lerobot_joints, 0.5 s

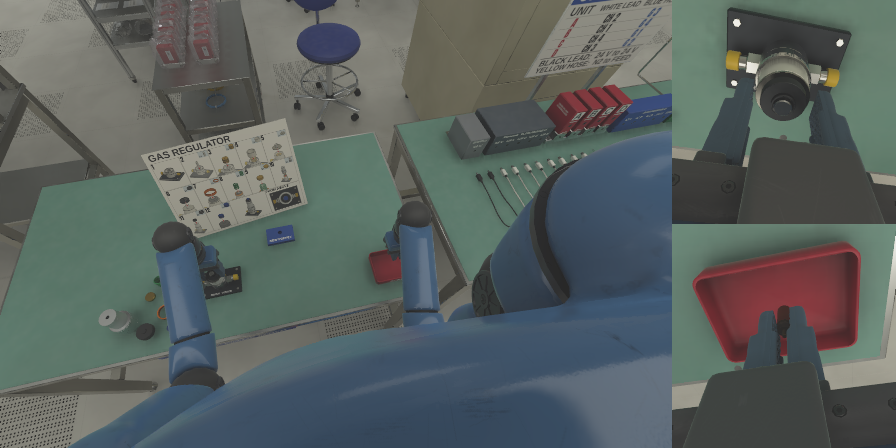R joints 24 -11 111 0 -100 -14, 342 -329 71, 0 0 -100, -17 -99 0, 11. L joints -3 8 94 0 -102 -7, 487 193 91, 0 0 -100, -17 -98 0, 47. Torso joints 794. Base. Camera 91 -25 882, 45 -19 -87, -39 -92 0
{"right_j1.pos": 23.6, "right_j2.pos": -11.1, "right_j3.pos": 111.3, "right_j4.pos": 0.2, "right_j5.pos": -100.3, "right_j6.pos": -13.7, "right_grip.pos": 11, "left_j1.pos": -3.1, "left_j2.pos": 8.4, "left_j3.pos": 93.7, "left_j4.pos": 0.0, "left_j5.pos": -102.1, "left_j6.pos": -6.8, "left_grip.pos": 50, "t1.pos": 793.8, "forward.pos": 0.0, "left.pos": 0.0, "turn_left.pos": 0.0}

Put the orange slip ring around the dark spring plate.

{"right_j1.pos": 23.5, "right_j2.pos": -11.1, "right_j3.pos": 111.3, "right_j4.pos": 0.2, "right_j5.pos": -100.3, "right_j6.pos": -13.6, "right_grip.pos": 0, "left_j1.pos": 0.2, "left_j2.pos": 8.1, "left_j3.pos": 98.2, "left_j4.pos": 0.1, "left_j5.pos": -106.3, "left_j6.pos": -10.2, "left_grip.pos": 60, "t1.pos": 793.8, "forward.pos": 0.0, "left.pos": -0.1, "turn_left.pos": 0.0}
